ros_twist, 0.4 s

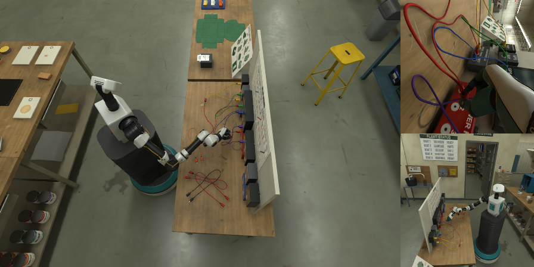R 586 -464 96, 61 -47 -64, 60 80 0, 2, tips 16 35 124, 16 60 125, 7 45 63, -10 43 56, -22 42 51. Base. Camera 17 -968 1562, 25 40 -88, 80 -60 -5

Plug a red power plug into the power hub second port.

twist: {linear: {x: 0.061, y: -0.040, z: -0.064}, angular: {x: 0.00, y: 0.00, z: 0.00}}
gripper: {position: 0.000}
thumb: {thumb_x: 0.000, thumb_y: 0.000, thumb_z: 0.000}
index: {index_x: 0.000, index_y: 0.000, index_z: 0.000}
middle: {middle_x: 0.000, middle_y: 0.000, middle_z: 0.000}
ring: {ring_x: 0.000, ring_y: 0.000, ring_z: 0.000}
little: {little_x: 0.000, little_y: 0.000, little_z: 0.000}
cmd_vel: {linear: {x: 0.000, y: 0.000}, angular: {z: 0.000}}
